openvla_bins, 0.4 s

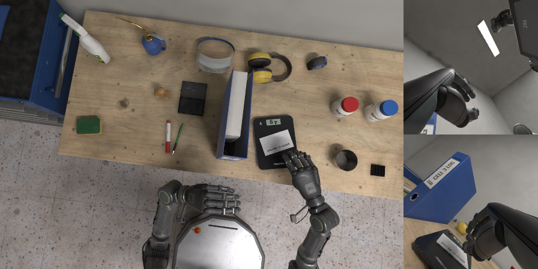R 332 98 1072, -22 -62 76, -34 -68 -65, 21, tips 18 36 148, 25 75 149, 5 75 149, -14 75 145, -32 78 130. L 105 232 898, 100 6 1, -1 9 100, 24, tips 18 -35 148, 25 -76 150, 5 -77 149, -15 -77 145, -33 -79 130. Camera 1170, 1 -12 -99

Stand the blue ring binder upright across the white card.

129 128 127 128 128 128 46 128 128 128 128 128 128 128 128 128 128 128 128 128 128 128 128 128 128 128 128 128 52 128 128 128 128 128 128 128 128 128 128 128 128 128 128 128
